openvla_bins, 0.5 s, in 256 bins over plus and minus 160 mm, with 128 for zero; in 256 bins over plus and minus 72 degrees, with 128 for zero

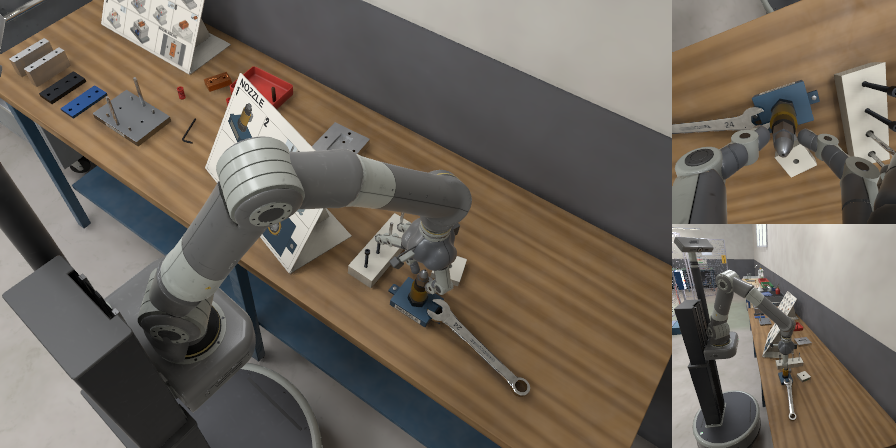R 191 114 1280, -1 58 81, -53 -69 49, 32, tips 0 -29 176, 30 125 156, 0 26 178, -30 125 157. Base. Camera 1237, 1 -58 -81

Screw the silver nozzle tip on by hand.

127 128 128 129 76 56 38 128 132 128 128 128 128 128 124 128 128 128 128 128 128 128
